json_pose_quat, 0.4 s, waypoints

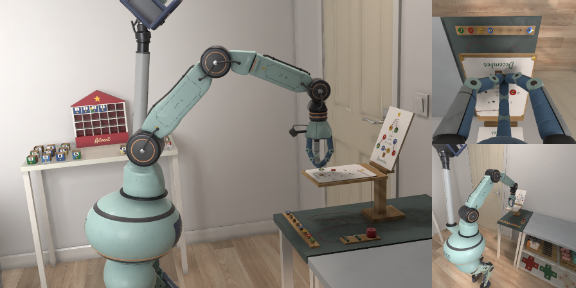R 558 -28 1020, -1 -1 -100, 35 94 -1, 4, tips 0 -10 146, 8 5 146, -9 5 146. Base. Camera 228 -1695 1517, -1 97 -24, 100 -1 -7
{"arm": {"position": [0.558, -0.028, 1.020], "rotation": [0.006, -0.179, -0.984, 0.004], "gripper": 0.004, "thumb": [0.000, -0.010, 0.146], "index": [0.008, 0.005, 0.146], "middle": [-0.009, 0.005, 0.146]}, "base": [0.000, 0.000, 0.000]}

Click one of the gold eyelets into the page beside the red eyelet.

{"arm": {"position": [0.639, -0.009, 1.014], "rotation": [0.001, -0.179, -0.984, 0.002], "gripper": 0.000, "thumb": [0.000, -0.003, 0.143], "index": [0.000, 0.000, 0.140], "middle": [-0.001, 0.001, 0.141]}, "base": [0.000, 0.000, 0.001]}
